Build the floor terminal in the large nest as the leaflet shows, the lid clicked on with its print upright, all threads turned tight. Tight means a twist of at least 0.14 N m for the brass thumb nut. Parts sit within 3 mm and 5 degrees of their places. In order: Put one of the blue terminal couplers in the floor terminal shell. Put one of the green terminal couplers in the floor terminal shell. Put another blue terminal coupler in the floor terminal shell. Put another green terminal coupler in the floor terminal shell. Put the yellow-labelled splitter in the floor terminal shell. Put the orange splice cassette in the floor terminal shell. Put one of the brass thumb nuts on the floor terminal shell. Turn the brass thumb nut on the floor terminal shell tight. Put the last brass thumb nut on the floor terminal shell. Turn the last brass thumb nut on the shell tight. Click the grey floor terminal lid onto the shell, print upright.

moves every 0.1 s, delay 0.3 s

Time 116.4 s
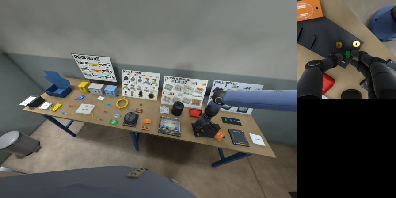C548 R608701345501600500410501457024t500476676i515523679m485523678e674555285

R498501499
hold
hold
Rt500504501i500495500m500495500
Ri500494500
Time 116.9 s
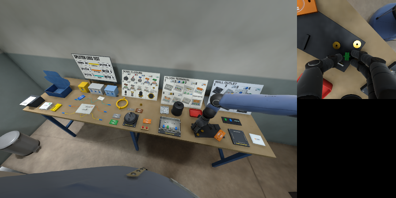C548 R607707345501600501410501457024t500476676i515522678m485522678e674562285

Rt500505500i500494500m500494500
Rt500502499i500498499m500499499
Rt500503499i500498499m500498499
hold
hold
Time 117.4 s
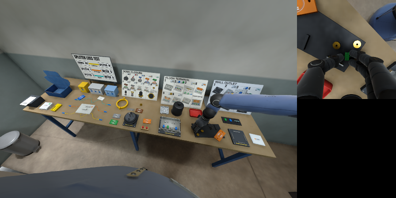C548 R607707345501600501410501457014t500480677i515517679m485517678e674562285

hold
R496498496500507500500
R493498494500513500500
R492499492499515500500
R493499493499514499500
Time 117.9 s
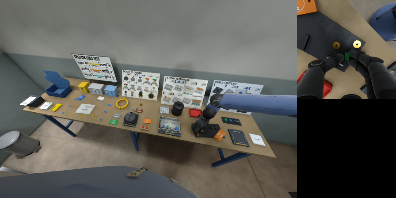C548 R607707345501600501409501458013t500482676i515516678m485517678e674562285

R495499496500509499500
hold
hold
hold
hold
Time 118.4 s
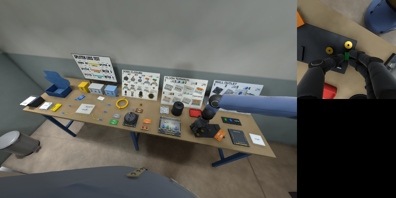C548 R604707342502600500402502479012t500482676i515516678m485517678e674564285

Rt500499500i500501500m500501500
Rt500497500i500502500m500502500
Rt500496500i500504500m500504500
Rt500496500i500504500m500504500
Rt500497500i500504500
Rm500502500
Rt500499500
Ri500501500
